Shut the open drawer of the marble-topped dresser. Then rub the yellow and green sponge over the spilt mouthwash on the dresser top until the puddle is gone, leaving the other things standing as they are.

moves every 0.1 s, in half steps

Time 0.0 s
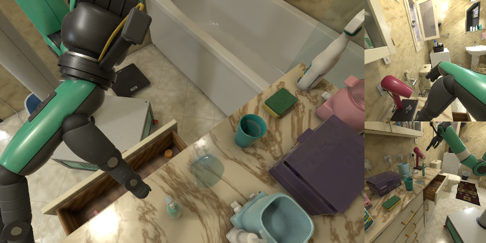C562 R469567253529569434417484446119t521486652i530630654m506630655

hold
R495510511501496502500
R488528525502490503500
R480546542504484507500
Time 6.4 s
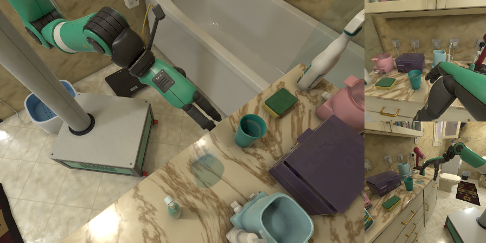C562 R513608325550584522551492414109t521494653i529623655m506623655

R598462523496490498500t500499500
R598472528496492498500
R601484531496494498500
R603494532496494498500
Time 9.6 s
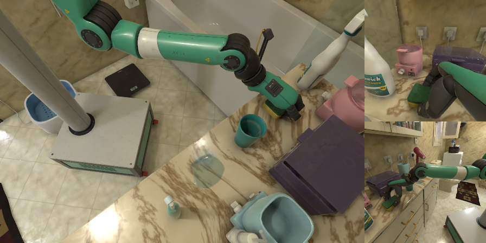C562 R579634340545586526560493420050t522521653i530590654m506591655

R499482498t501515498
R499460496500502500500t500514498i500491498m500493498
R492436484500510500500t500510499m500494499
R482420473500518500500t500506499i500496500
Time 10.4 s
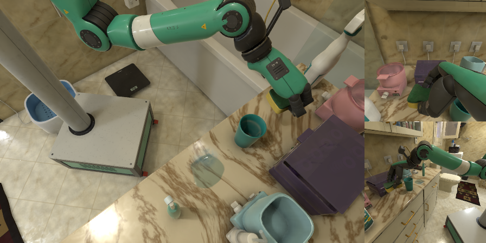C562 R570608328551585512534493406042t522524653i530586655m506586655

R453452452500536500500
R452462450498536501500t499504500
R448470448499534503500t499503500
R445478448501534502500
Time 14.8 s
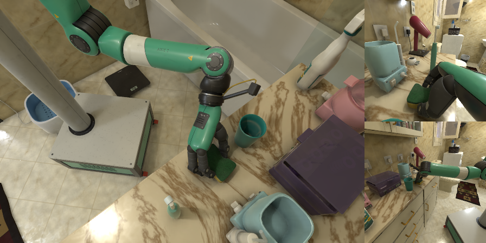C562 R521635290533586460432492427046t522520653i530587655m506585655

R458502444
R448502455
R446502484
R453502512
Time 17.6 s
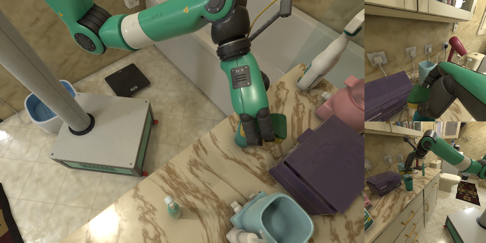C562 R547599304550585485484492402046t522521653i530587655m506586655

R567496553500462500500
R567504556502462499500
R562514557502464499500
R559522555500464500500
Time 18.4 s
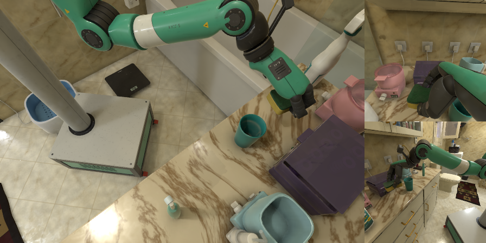C562 R573610329549586514539492408046t522521653i530587655m506586655

R539576554502464499500
R531582549502468499500
R522580536501476497500
R511572524501484497500
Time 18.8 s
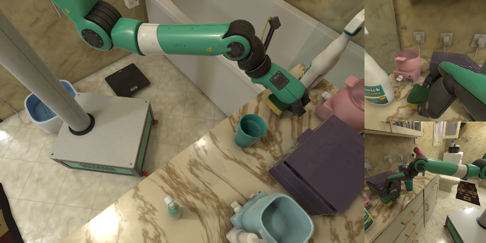C562 R579627339545586524558492419046t522521653i530587655m506586655

R503556512
R499538506502498499500
R499522503
hold
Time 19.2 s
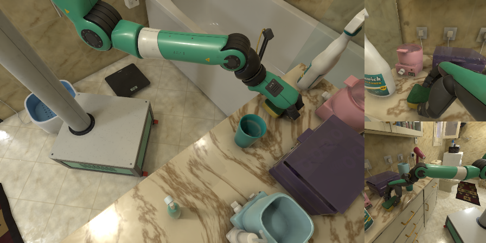C562 R579634340545586525560492420046t522521653i530587655m506586655

hold
hold
Rt499503500i499500500m500500499
Rt499496501i499509501m500509500
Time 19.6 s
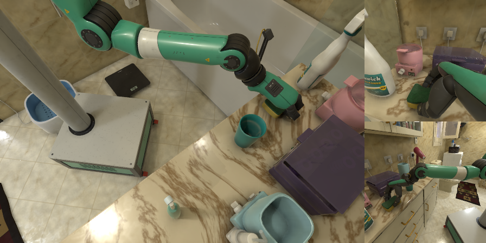C562 R579634340545586526560492420048t522520653i530588655m506587655

Rt499488500i500519500m500520499
Rt500487499i500520499m500521499
Rt500489499i500515499m500516499
Ri500506500m500507500
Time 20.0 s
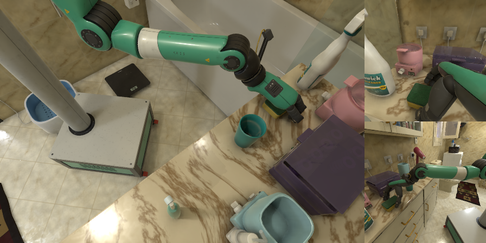C562 R579634340545586526560493420084t521506653i530610655m505610654

Rt500498500i500502500m500502500
hold
R497488499t500501500
R496468498
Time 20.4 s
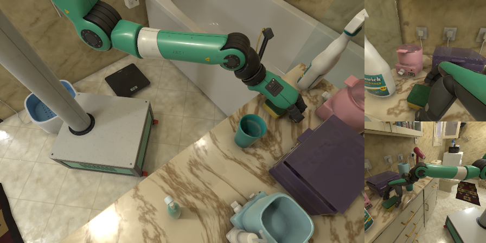C562 R579632340545586525560492420085t521505653i530610655m505611654

R488446501
R477428508
R465418516
R458416524
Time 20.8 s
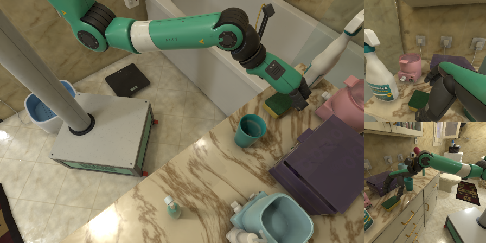C562 R573616342545585525559492420085t521505653i530610655m505611654

R454420529
R455426530
R462438526
R472454519
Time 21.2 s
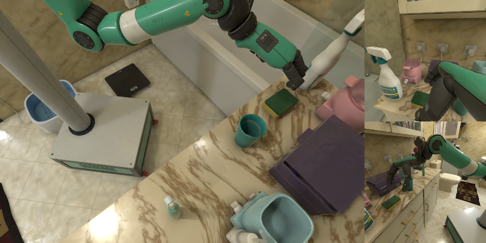C562 R564601348546585525559492420085t521505653i530610655m505611654

R483472511
R493488504
hold
hold
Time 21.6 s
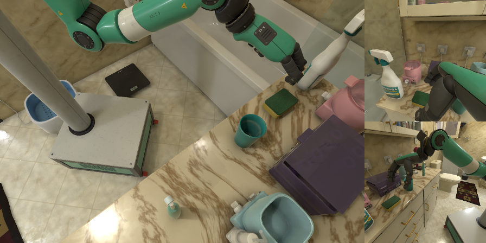C562 R563599349545586525560492420085t521505653i530610655m505611654

hold
hold
hold
hold
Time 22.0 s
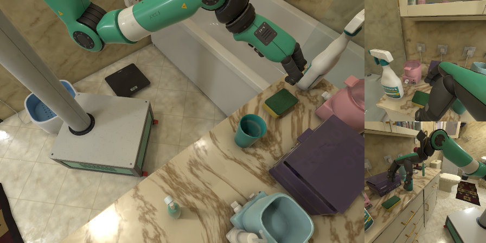C562 R563599349545586526560493420085t521505653i530610655m505611654

hold
hold
hold
hold
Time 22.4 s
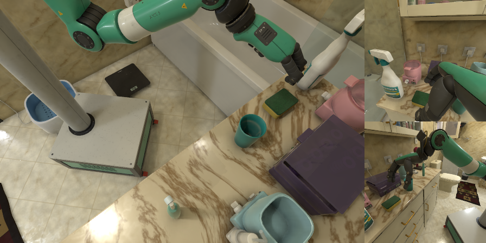C562 R563599349545586526560493420085t521505653i530610655m505611654

hold
hold
hold
hold
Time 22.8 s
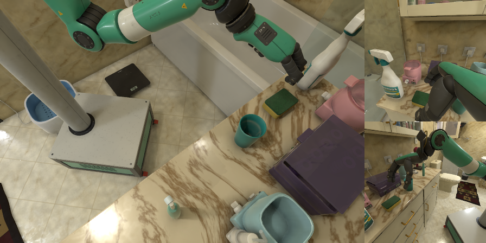C562 R563599349545586526560492420085t521505653i530610655m505611654

done
